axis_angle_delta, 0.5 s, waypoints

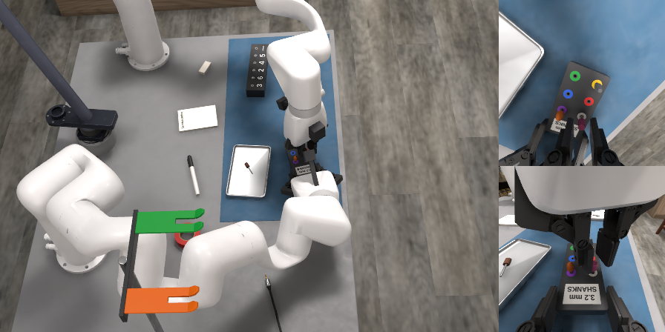R 576 -73 27, -32 83 -45, 93 36 0, 59. L 572 -19 68, 2 -3 -100, 73 68 0, 21. Camera 696 -1005 1376, -16 57 -81, 98 16 -9

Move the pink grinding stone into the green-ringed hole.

right position: -0.1 -0.1 -0.5; rotation: -0.89 0.12 0.44 0.2; gripper: 4.5
left position: 0.0 0.0 -1.8; rotation: 0.47 0.45 0.76 0.1; gripper: 1.7
